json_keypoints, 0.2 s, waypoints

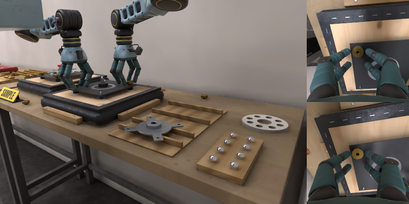R 427 -78 86, 0 0 -100, -99 13 0, 33, tips 18 -24 131, 19 25 131, -19 24 131, -19 -24 131. L 280 29 86, 0 0 -100, 100 -7 0, 33, tips 19 24 131, 19 -25 131, -19 -24 131, -19 24 131. Base. Camera -182 -669 255, 76 58 -30, 60 -80 -3
{"right": {"points": [427.0, -78.0, 205.7, 453.2, -81.2, 85.7, 400.8, -74.4, 85.7], "thumb": [18.1, -24.3, 130.8], "index": [18.6, 24.7, 130.8], "middle": [-18.6, 23.8, 130.6], "ring": [-18.6, -24.2, 130.7]}, "left": {"points": [280.0, 28.9, 205.7, 306.2, 27.5, 85.7, 253.6, 31.4, 85.8], "thumb": [18.9, 24.3, 131.1], "index": [18.6, -24.7, 131.2], "middle": [-18.6, -24.2, 131.1], "ring": [-18.6, 24.4, 131.1]}, "base": [0.0, 0.0, 0.000]}

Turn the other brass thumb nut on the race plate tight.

{"right": {"points": [426.9, -78.1, 205.1, 452.8, -80.6, 85.1, 400.6, -75.1, 85.2], "thumb": [18.1, -24.2, 130.8], "index": [18.6, 24.4, 130.7], "ring": [-18.6, -24.6, 130.8]}, "left": {"points": [280.5, 29.1, 205.6, 307.0, 28.1, 85.6, 253.9, 31.1, 85.6], "thumb": [19.1, 24.4, 131.4], "index": [18.6, -25.4, 131.2], "middle": [-18.6, -23.8, 131.0], "ring": [-18.6, 24.1, 130.8]}, "base": [0.0, -0.1, 0.000]}
